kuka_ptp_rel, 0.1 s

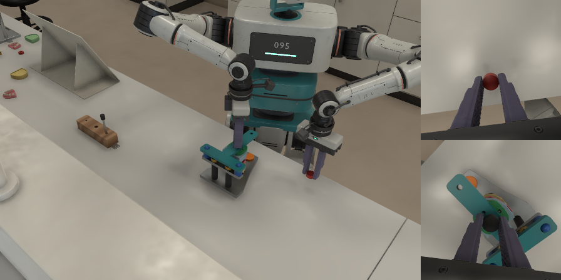R joints 119 29 -113 115 -69 73 157, 381 -98 146, 0 0 -100, 98 18 0, 26. L joints 110 35 -119 116 98 -68 45, 390 141 63, 0 0 -100, -50 -87 0, 26. Torso joints 388. Base. Camera 1404 4 966, -77 -14 -62, -19 98 1

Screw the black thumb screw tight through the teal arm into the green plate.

R: PTP_REL {A1 0.07, A2 -0.03, A3 -0.08, A4 0.00, A5 0.06, A6 -0.07, A7 1.29}
R: GRIP(42.0)
L: GRIP(0.0)
